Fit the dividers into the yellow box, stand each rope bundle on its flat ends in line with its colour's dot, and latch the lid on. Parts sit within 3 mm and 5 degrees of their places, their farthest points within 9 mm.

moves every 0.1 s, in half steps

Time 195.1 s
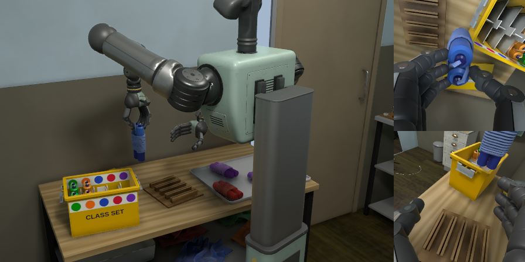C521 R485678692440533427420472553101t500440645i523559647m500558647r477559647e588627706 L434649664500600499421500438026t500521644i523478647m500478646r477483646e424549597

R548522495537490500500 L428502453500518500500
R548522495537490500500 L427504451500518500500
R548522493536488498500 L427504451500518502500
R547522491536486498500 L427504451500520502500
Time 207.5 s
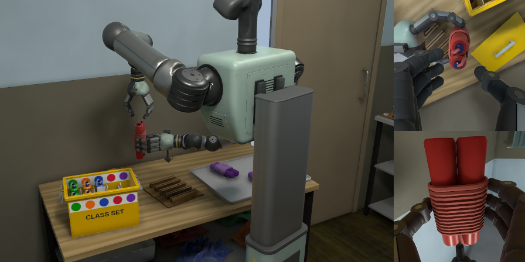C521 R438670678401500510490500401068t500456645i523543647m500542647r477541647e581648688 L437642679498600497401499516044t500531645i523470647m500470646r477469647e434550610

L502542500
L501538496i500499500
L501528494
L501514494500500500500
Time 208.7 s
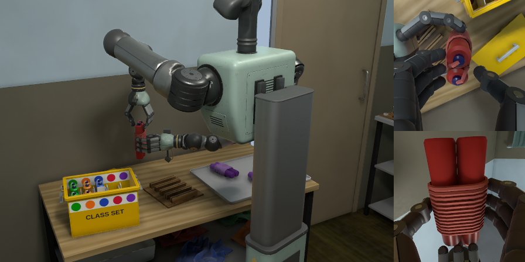C521 R438670679401500510490500401068t500456645i523543647m500542647r477541647e581648688 L437652679498600496401498516038t500529645i523474647m500474646r477474646e433556612

Lt500496500i500505500m500505500r500505500
Lt500496500i500505500m500505500r500505500
Rt500531494i500483498m500481497 Lt500496500i500505500m500499500r500505500
Lt500496500i500500499m500499500r500505500
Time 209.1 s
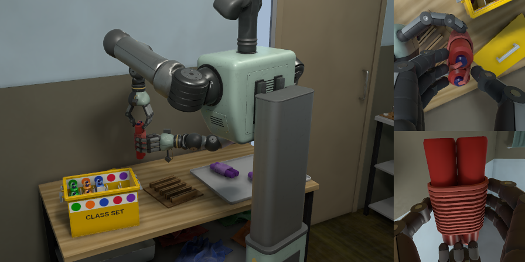C521 R438670679401500510490500401068t500456645i523543647m500542647r477541647e581648688 L437652679498600496401498516030t500525645i523478647m500477647r477479646e433556612

Lt500501500i500499499r500505500
Lt500500501i500502499m500501500r500501500
Lt500490497i500509498m500506498r500505498
Rt500524496i500487498m500486498r500484498 Lt500480493i500512497m500511497r500509497
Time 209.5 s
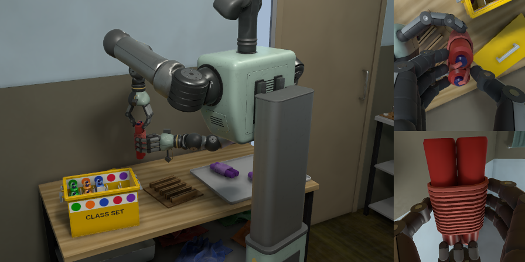C521 R438670679401500510490500401068t500456645i523543647m500542647r477541647e581648688 L437652679498600496401498516030t500525645i523478646m500477646r477481647e433556612

Rt500508500i500496500m500495500r500495500 Lt500479492i500512497m500511497r500510496
Rt500499500i500501500m500501500r500501500 Lt500480492i500512497r500510496
Lt500478491i500514496m500512497r500512496
Ri500501500m500501500r500501500 Lt500477490
Rt500499500i500501500 Lm500512496
Rt500498500i500503500m500503500r500503500 Lt500476490i500515496m500513496r500512496
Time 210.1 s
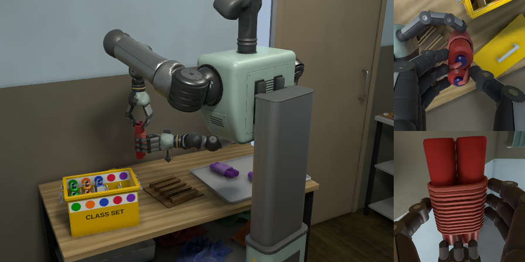C521 R438670679401500510490500401073t500453645i523545647m500544647r477544647e581648688 L437652679498600496401499516026t500522644i523479646m500478646r477482646e433556612

Rt500494500i500506500m500507500r500508500 L502498498
Rt500490500i500509500m500509500r500510500 Lt500475489i500515495r500513495
Rt500488500i500511500m500511500r500511500 Li500516495m500514496
Rt500490500i500510500m500509500r500509500 Lt500474488i500516494
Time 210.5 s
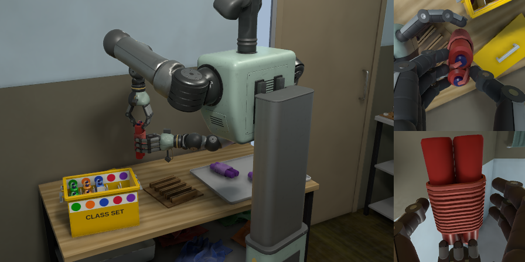C521 R438670679401500510490500401090t500445645i523554647m500553647r477553647e581648688 L437653679498600496401498516026t500522644i523479647m500478646r477482646e433556612

Ri500505500 Lm500514495r500514495
Rt500497500 Li500517494
hold
hold
hold
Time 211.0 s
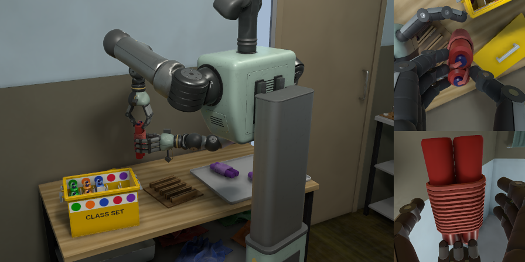C521 R438670679401500510490500401101t500439645i523559647m500558647r477558647e581648688 L437652679498600496401498516026t500522644i523479647m500479646r477482646e433556612

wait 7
R503498497
R510498498
R526498496 L499496494
R544500496500500498500 L496494491500496500500
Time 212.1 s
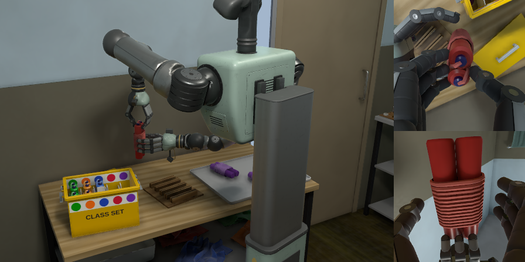C521 R442670678401500510490500401101t500439645i523559647m500558647r477558647e583648689 L436652679498600496401498516026t500522644i523479647m500479646r477482646e433556611

R562502500496500493500 L484490475500490500500e488492482
R574508510491500486500 L470488458502484502500e473488463
R575514524486502476500 L458490442502478502500
R573518535483502471500 L450492431502474500500
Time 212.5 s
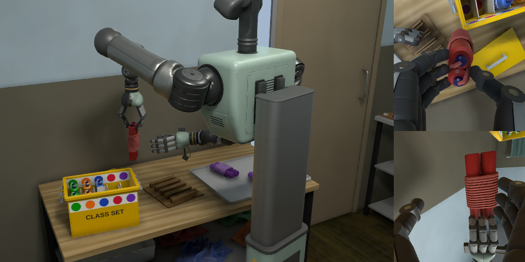C521 R458673682402515511488493401101t500439645i523559647m500558647r477558647e597642693 L429651669498600497400498502026t500522644i523479647m500479646r477482646e427554603

R569522544480504468500 L445498428502472498500
R567524544480504468500 L445502430502474498500
R568526548482504467500e544434533 L445506430502474500500
R568526546482506467500 L450508433502474500500
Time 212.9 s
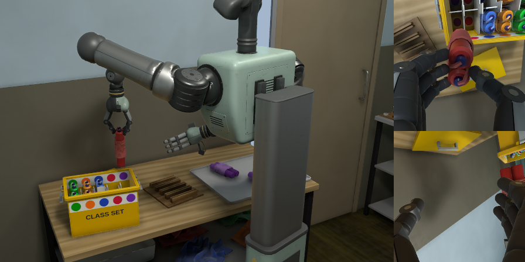C521 R472680693409539510482483403101t500439645i523559647m500558647r477558647e609629700 L417652654499600498402499482026t500522644i523479647m500479646r477482646e417555588

R569526550482508465500 L455514436502474500500e474510440
R568526548482508465500 L461518445502478500500i500518493m500515495e481510453
R566528549484508465500 L476512466502486500500
R565528551484510465500 L488508482500492500500
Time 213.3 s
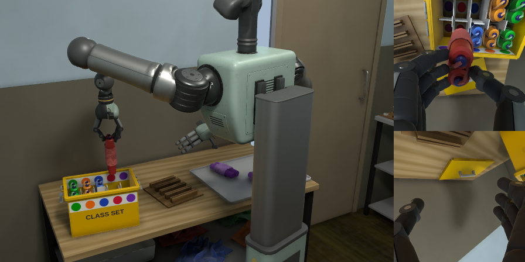C521 R487686703422562509471476407101t500439645i523559647m500558647r477558647e616617704 L410655645500600500405500469026t500522644i523479647m500479646r477482646e412557576

R565528551484510467500
R567530550484512467500
R564530549486512464500
R562530547486512464500
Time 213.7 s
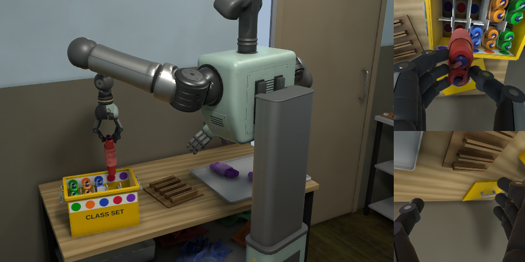C521 R502693715441581506456475414101t500439645i523559647m500558647r477558647e617611706 L410656645500600499405500468026t500522644i523479647m500479646r477482646e412558576

R562532547488514464500
R562534547488514464500
R562534549490514465500
R562534549492516465500e456498516
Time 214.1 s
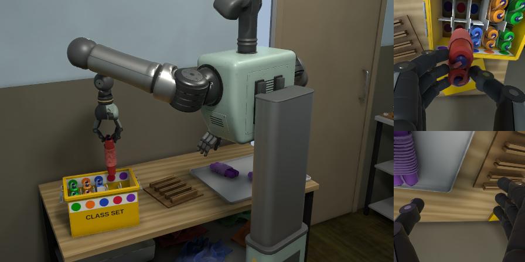C521 R514700725461592504443479420101t500439645i523559647m500558647r477558647e612610709 L410656645500600499405500468026t500522644i523479647m500479646r477482646e412558576

R560538548492516465500e451500517
R556538547492516465500 L501498496
R554542541494516464500
R547544536497514468500
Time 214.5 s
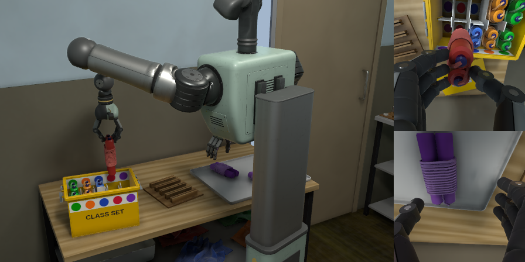C521 R528711736490599501429493430101t500439645i523559647m500558647r477558647e602611712 L410656645500600499405500468026t500522644i523479647m500479646r477482646e412558576

R534536525499510476500
R520522516498508484500
R510510506500504492500
R504502499
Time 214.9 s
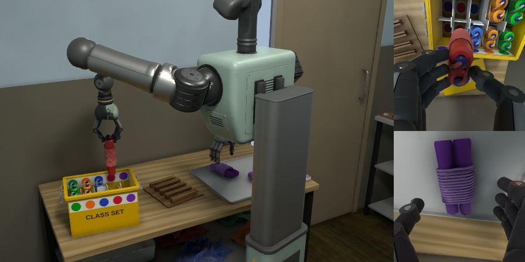C521 R532716739500600500425500433101t500439645i523559647m500558647r477558647e594613712 L410656645500600499405500468026t500522644i523479647m500479646r477482646e412558576

hold
hold
R502506500t500504500i500499500m500499500 L502508498
R502516502t500507500i500496500m500495500r500496500 L502522500500498500500
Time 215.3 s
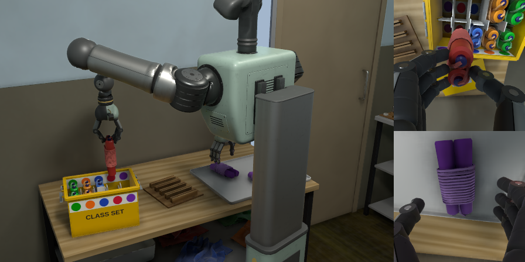C521 R532716740500600500425500433101t500440645i523559647m500558647r477558647e594614712 L410656645500600499405500468026t500522644i523479647m500479646r477482646e412558576

R502528502i500492500m500492500r500493500 L502544500
R505538503t500503500i500496500m500496500r500491500 L500562500500498500500
R505542503t500501500i500496500m500496500r500496500 L500572498
R504542499t500501500i500496500m500496500r500496500 L500576500
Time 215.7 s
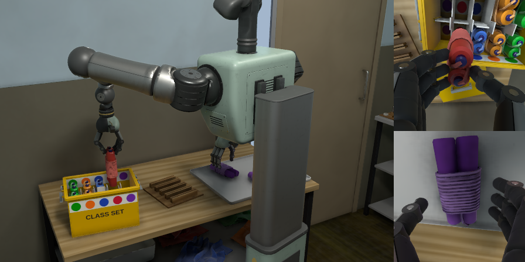C521 R533726741500600500425500433089t500445645i523552647m500552647r477551647e592617711 L410671645500600499406500467026t500522644i523479647m500479646r477482646e411565579

R502540498t500502500 L500580500e499546525
R502534498500500500500t500503500m500498500 L498580502e502544526
R502528498t500501500i500499500r500500499 L498578502e504544528
R502522498t500508500i500496500m500496500r500497500 L500576500e506544527
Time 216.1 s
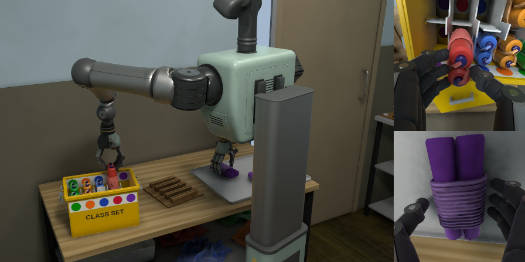C521 R533733741500600500425500433085t500447645i523549647m500549647r477549647e588621709 L409689646500600499406500467026t500522644i523479647m500479646r477482646e411575584

R500514498t500502500i500499500m500499500r500500499 L502568498
R502508498t500505500i500498500m500498500r500498500 L502556498
R502502498t500499500i500501500m500502500r500501500 L501536496
L501520496
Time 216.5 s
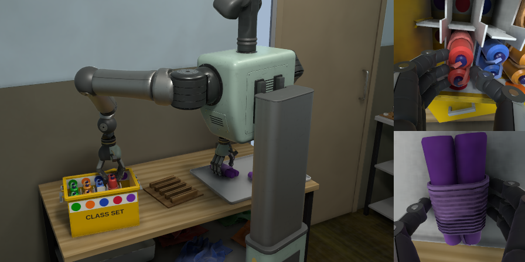C521 R533736741500600500425500433080t500450645i523548647m500548647r477548646e587622709 L409700646500600499406500467026t500522644i523479647m500479646r477482646e412583587

Rt500499500 Lt500473488i500519492r500513496
L502500498
hold
hold
Rt500504500i500497500m500497500r500496500 L501500496
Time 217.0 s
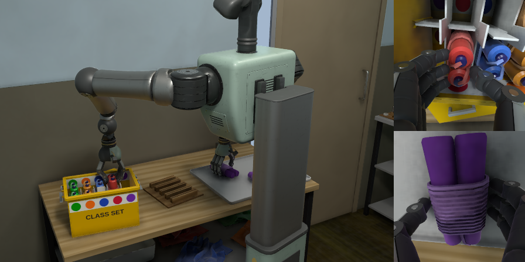C521 R533736741500600500425500433082t500450645i523548647m500549647r477548647e587622709 L409701646500600499406500467026t500522644i523480646m500479646r477482646e412584587

Rt500505500i500496500m500495500r500495500 L501504496
Rt500505500i500496500r500495500 L501508496
Ri500495500m500495500r500495500 L501510496
Ri500495500m500495500r500495500 L501510496
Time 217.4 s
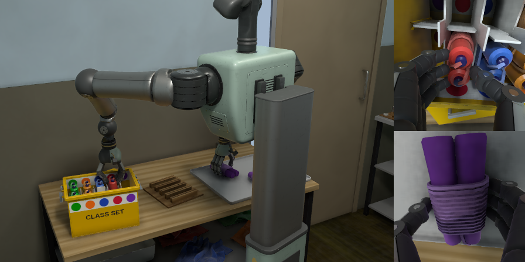C521 R533735741500600500425500433073t500454645i523544647m500544647r477544647e587622709 L409703646500600499406500467026t500522644i523480646m500479646r477482646e412585587

Rt500497500m500495500r500499500 L502506498
Ri500501500m500495500r500501500 L502502498
Rt500511500i500496500r500495500
Rt500525497i500489499m500491499r500488499
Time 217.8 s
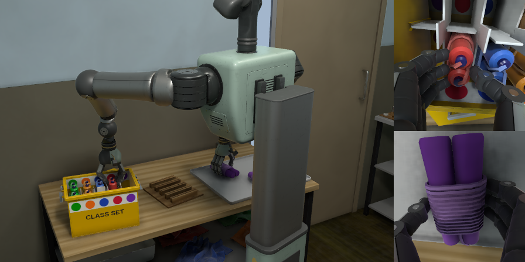C521 R533735741500600500425500433072t500451645i523542647m500541647r477543647e587622709 L409704646500600499406500467026t500522644i523480646m500479646r477482646e412586587

Rt500534493i500483498m500486498r500483498
Rm500485498 L502500498t500480492i500514495m500511497r500510497
R502490498t500532493i500481497m500481497r500480497 Lt500493498i500505499m500504499r500503499
R500478498 Lt500501500i500499500m500499500r500499500
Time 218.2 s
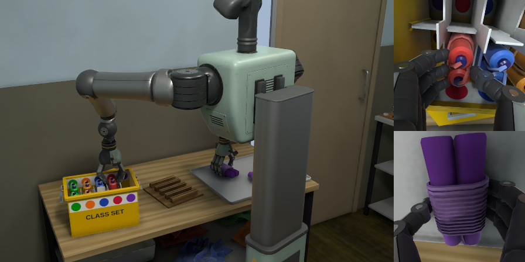C521 R533735741500600500425500433067t500457645i523542647m500542647r477542647e587622709 L410704646500600499406500467027t500523644i523479646m500478646r477482646e412586587

R497458497502500502500
R490438494503498505500 L502500498i500499500m500499500r500499500
R478428486505496515500 L502496498t500501500m500499500r500499500
R465426479510494524500 L502492498i500498500m500498500r500498500
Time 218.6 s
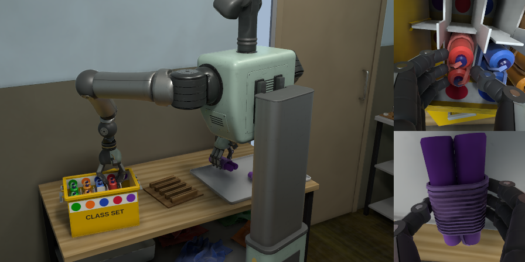C521 R531724740495600503426498432067t500456645i523542647m500541647r477541647e595617711 L410704646500600499406500467030t500525644i523477647m500477647r477480647e412585587

R453432472515492529500 L502478498t500501500
R442438468517490531500 L502464498
R434446464516490533500 L499448496502498500500m500501500
R430450463516490533500 L500434498502496500500m500501500r500496500
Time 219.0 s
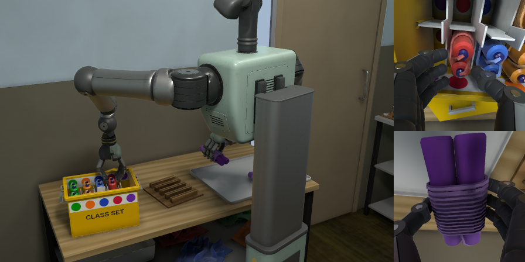C521 R518710734472595513433490427067t500456645i523542647m500541647r477541647e607613709 L410697646500600500406500466033t500526645i523476647m500475647r477479647e411581585

R430450463518490533500 L502420502500490500500m500501500e498454490
R430452463520490534500 L506412507500482500500m500499500e500452492
R428454463520492534500e511506493 L512408516502474498500t500501500m500499500e504456499
R428456463520492532500 L518412525502470498500
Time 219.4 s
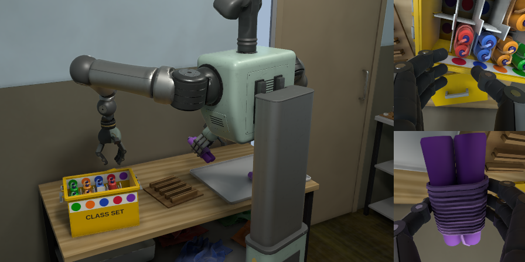C521 R502700726448583523441485421067t500456645i523542647m500541647r477541647e612614707 L411679648500600501411501454033t500526645i523476647m500476647r477475647e411571582

R428456465522492532500 L522418534502468498500
R428460463522492532500 L528424543502468498500
R426460463522492532500 L532428550502468498500
R427460465522494532500 L535434554500468500500
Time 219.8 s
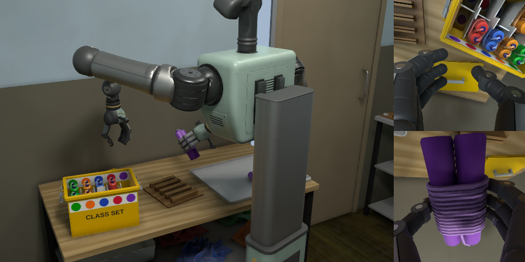C521 R485690719430564531449486415067t500456645i523542647m500541647r477541647e610619705 L416662657501600502425502434034t500526645i523476647m500475647r477475647e414565586

R426460463524494532500 L538438559502468498500e533466554
R424460462524494532500 L541442563502468498500e539460557
R425462466524496532500e445550486 L539448563502468498500e542470558
R424462464526496531500 L542452566502468498500e549470561
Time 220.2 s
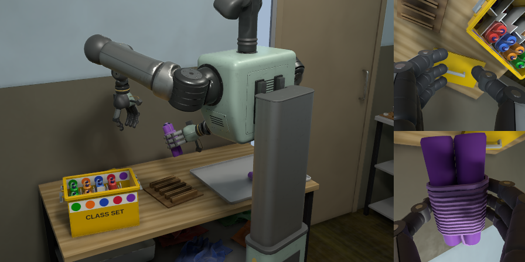C521 R469682712416540537456490411067t500456645i523542647m500541647r477541647e602630702 L424650671501600504443504418034t500526645i523476647m500475647r477475647e421557597

R423460466526496531500 L542458568502468498500e553474562
R421462467524498532500 L545462570502468498500e553490564
R424466470524498532500 L544472568503470497500e551500560
R430470473523498528500 L540482561503472497500e554498557
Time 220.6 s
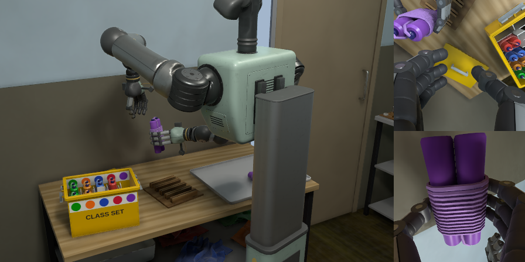C521 R452674706409513540459496409067t500456645i523542647m500541647r477541647e587641696 L434642687502600505464506407034t500526645i523476647m500475647r477475647e432554610

R446476479517500521500 L529490545502480500500e545500545
R469486489509500512500 L518498525502488500500
R486492493 L510500508
R495496495502500502500
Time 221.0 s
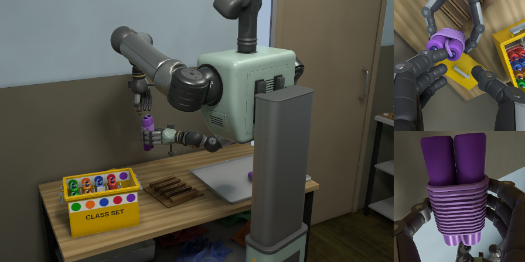C521 R443671703408500540460500408067t500456645i523542647m500541647r477541647e578645692 L438641695502600506475507403034t500526645i523476647m500475647r477475647e438554616

hold
hold
hold
hold
L499500496
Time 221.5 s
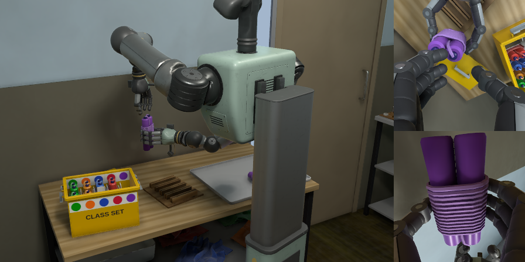C521 R443670703409500540460500409067t500456645i523542647m500541647r477541647e578645692 L438641695502600507475507404034t500526645i523476647m500475647r477475647e438554616

hold
hold
hold
L501498496 B496500498
B485498492
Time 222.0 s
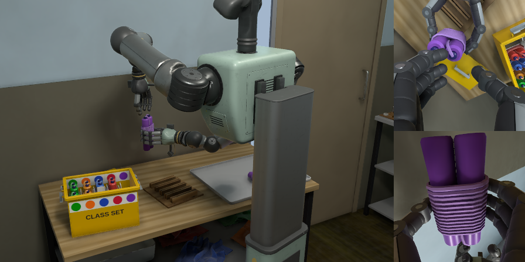C521 R443671703409500541459500409067t500456645i523542647m500541647r477541647e578645691 L438641695502600507475507404034t500526645i523476647m500475647r477475647e439554616

B469497484
B456496478
R516488488500500502500 L517488486500500502500 B448496474
B446495472
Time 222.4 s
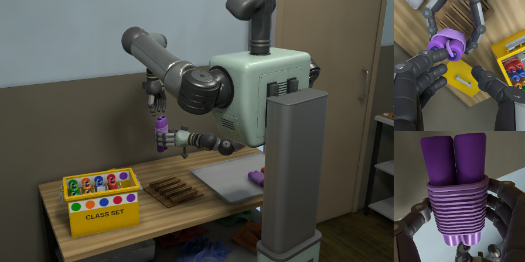C521 R464670697411500546454500411067t500456645i523542647m500541647r477541647e598645677 L458641689503600506469507405034t500526645i523476647m500475647r477475647e453553610

B452496474
B463496480
B477498488
hold
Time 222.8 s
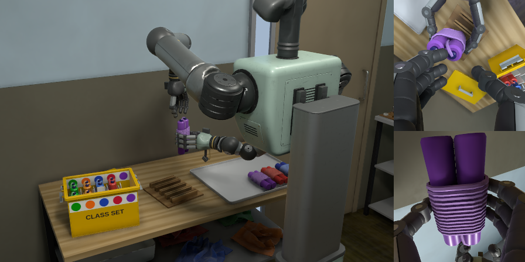C521 R485670689414499551449500414067t500456645i523542647m500541647r477541647e615645662 L479640681502600506463507407034t500526645i523476647m500475647r477475647e469554605

R491504504
hold
hold
hold
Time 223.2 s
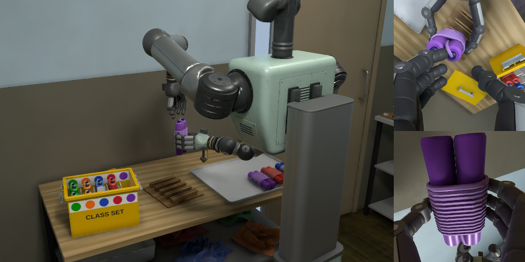C521 R482671691414500552448500414067t500456645i523542647m500541647r477541647e615645662 L476642684503600506463506407034t500526645i523476647m500475647r477475647e468554605

hold
hold
hold
hold
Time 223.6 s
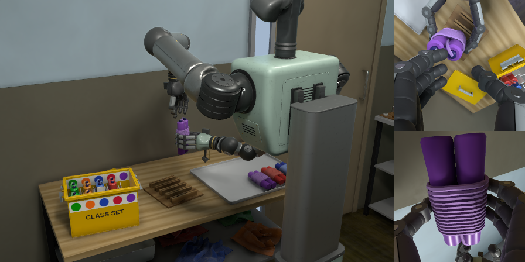C521 R484670690414500552448500414067t500456645i523542647m500541647r477541647e616645662 L477641682503600506463507407034t500526645i523476647m500475647r477475647e468554605

hold
Lt500492500i500488500m500487500r500499500
Li500483502m500483502
Li500483502m500483502
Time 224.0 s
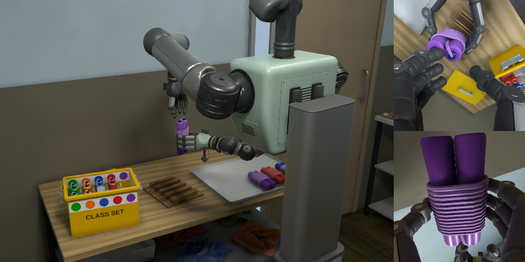C521 R483670690414500552448500414067t500456645i523542647m500541647r477541647e616645662 L477641683503600506463507407038t500522645i523467647m500466647r477475647e468554605

Lt500496500i500483500m500483500
Li500483499m500483499
Li500483498m500483498
Li500486499m500487499
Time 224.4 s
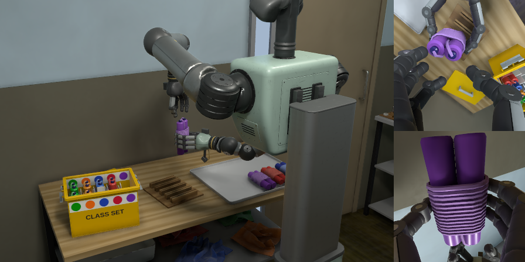C521 R483670690414500552448500414067t500456645i523542647m500541647r477541647e615645662 L477641683503600506463507407055t500518645i523447648m500446648r477474647e468554605

Li500490499m500490499
Li500493500m500493500
Lm500495500
Li500498500
hold
L501500496
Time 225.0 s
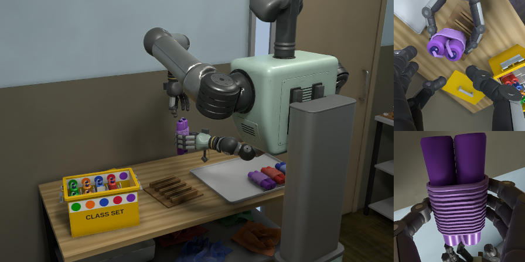C521 R484670690414500552448500414067t500456645i523542647m500541647r477541647e616645662 L477641682503600506463507407066t500518645i523436647m500434647r477474647e468554605

L505508497500500502500
L508520498
L507536496500498502500
L503546497
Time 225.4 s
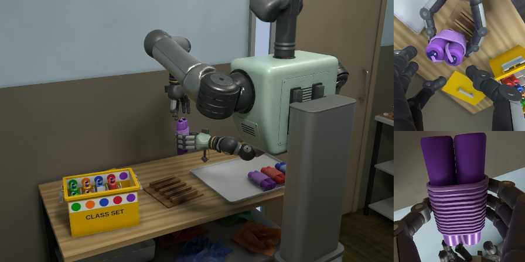C521 R484670690414500552448500414067t500456645i523542647m500541647r477541647e616645662 L478646683501600506463506407066t500518645i523436647m500434647r477474647e468556606

L499544496
L498534492
L498520490
L498510490m500501500
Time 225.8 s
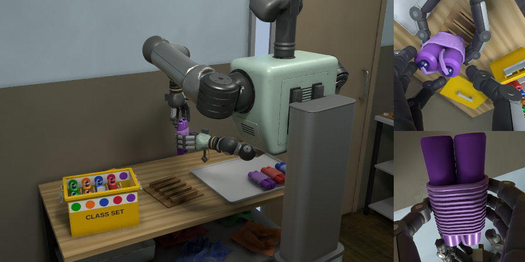C521 R483671690414500552448500414067t500456645i523542647m500541647r477541647e616645662 L478654682501600506464506407068t500518645i523435647m500433647r477474647e466561606

L498502492
Li500501500
hold
Lm500503501
Lt500496501i500501500m500502501
Lt500492499i500503501m500504501
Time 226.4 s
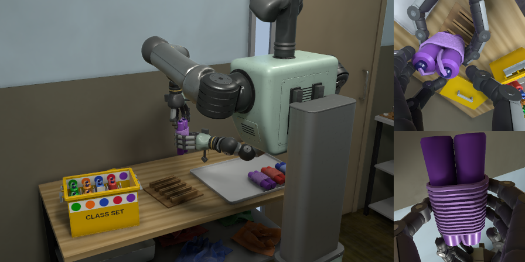C521 R483670690414500552448500414067t500457645i523542647m500541647r477541647e615645662 L477654682502600506464507407068t500518645i523434646m500432646r477474647e466561606

Lt500491498i500505501m500505501
Lt500490497i500506501
Lt500491497i500507502m500506502
Lt500492497i500507502m500507502
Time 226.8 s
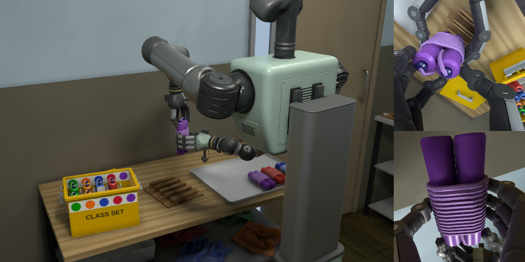C521 R483670690414500552448501414067t500457645i523542647m500541647r477541647e615645662 L477654682502600507464507407058t500508643i523435646m500433646r477474647e466561606

Lt500492497
hold
hold
Li500502500m500502500
R502498498 Li500503500m500503500
hold
L501498496i500506502m500507502
Rt500524496i500486498m500486498r500485498 Li500507502
Rt500508500i500495500m500495500r500495500
Rt500499500i500501500m500501500r500501500
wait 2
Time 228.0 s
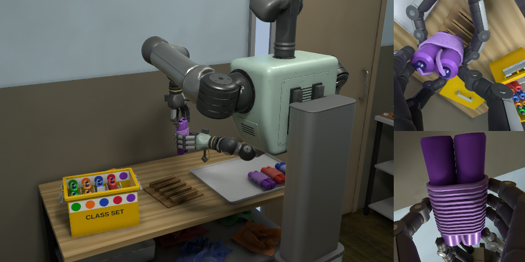C521 R484670690414500552448500414072t500454645i523544647m500544647r477544647e615645662 L477654682501600506464506407056t500506642i523433646m500432646r477474647e466561606

Rt500499500i500501500m500501500r500501500
Rt500498500i500503500m500503500r500503500
Rt500494500i500507500m500507500r500507500
Rt500491500i500509500m500510500r500509500
Rt500489500i500510500m500510500r500511500
Rt500489500i500510500m500510500r500510500
